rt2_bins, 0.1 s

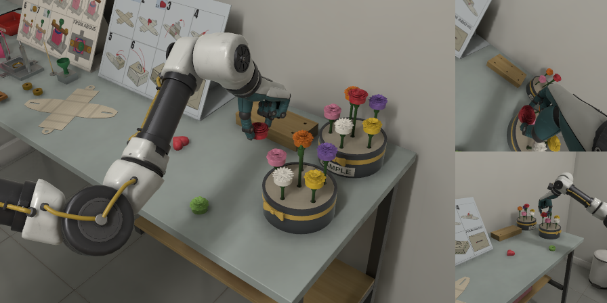R 526 -566 173, -1 0 -100, 94 -35 -1, 22, tips 15 21 124, 15 71 125, 6 45 63, -10 42 56, -22 42 51. Base. Camera -220 -827 725, 72 32 -61, 37 -93 -5

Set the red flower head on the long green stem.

0 127 112 135 128 128 132 236 128 128 128 128 128 128 128 128 128 128 128 128 128 128 128 128 128 128
